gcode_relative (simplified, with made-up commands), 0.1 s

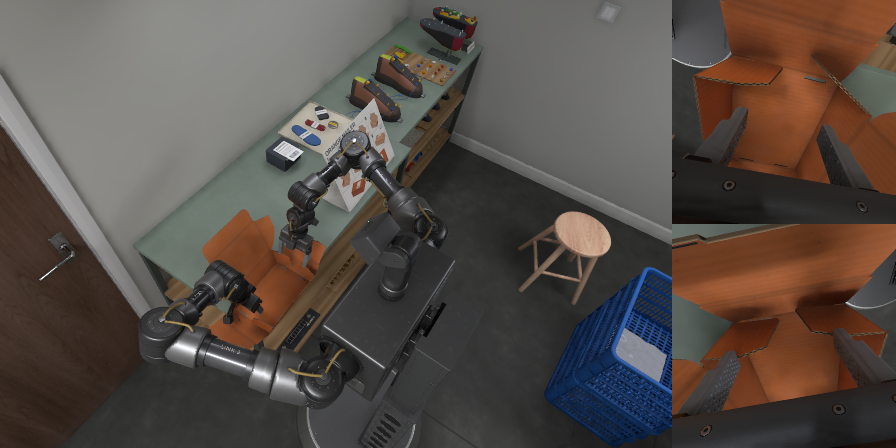R 469 -130 91, -1 24 -97, -100 -9 -1, 95. L 455 110 113, 2 -25 -97, 100 4 0, 71. Base. Camera -88 520 1443, 31 -52 -80, -81 -58 6

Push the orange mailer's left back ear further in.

T1 G91 G1 X0.0 Y0.0 Z0.0 A0.0 B0.0 C0.0 S95.0
T2 G91 G1 X-1.2 Y19.4 Z-5.8
